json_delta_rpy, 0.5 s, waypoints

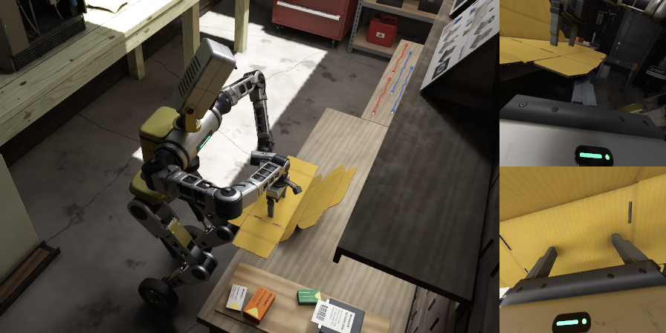R 414 9 15, 5 0 -100, -3 -100 0, 104. L 284 173 -23, 32 -94 7, -95 -32 1, 0. Base. Camera 738 -1130 1347, -26 67 -70, 91 41 5

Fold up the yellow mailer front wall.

{"right": {"position": {"x": -0.6, "y": -0.9, "z": -9.9}, "rotation": {"roll": 0.1, "pitch": 0.0, "yaw": 0.0}}, "left": {"position": {"x": 4.2, "y": -27.7, "z": 50.2}, "rotation": {"roll": 10.2, "pitch": 3.4, "yaw": -0.1}, "grip": 0.01}, "base": {"forward": 0.1, "left": 0.1, "turn_left": 0.0}}
